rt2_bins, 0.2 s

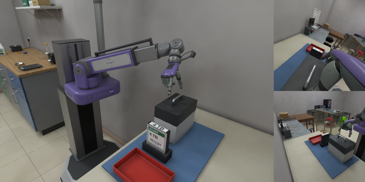R 618 189 1093, 30 4 -95, 12 -99 0, 65, tips 15 -10 122, 16 103 119, 7 37 87, -9 31 79, -18 32 71. Camera 1049 -438 1431, -68 60 -42, 66 75 1

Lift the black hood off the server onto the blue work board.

0 131 129 121 127 129 129 76 128 128 128 128 128 128 128 128 128 128 128 128 128 128 128
